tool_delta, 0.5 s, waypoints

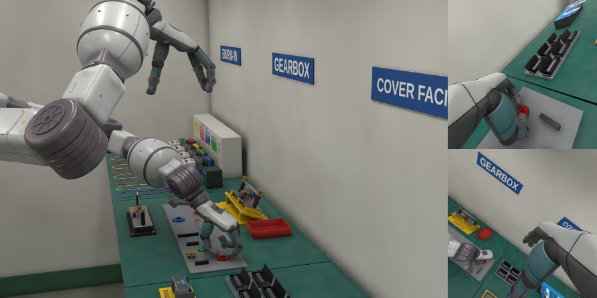R -115 152 1408, 0 100 0, 94 0 34, 119, tips 21 -14 152, 30 130 154, 6 130 155. L -19 678 1555, 3 100 -4, -95 4 31, 10, tips 24 -37 133, 26 -80 135, 9 -55 92. Base. Camera 691, -1 22 98, 100 2 0

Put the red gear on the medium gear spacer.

R500500500 L499500502500500500497t500497500i500502500m500500500 B500500500
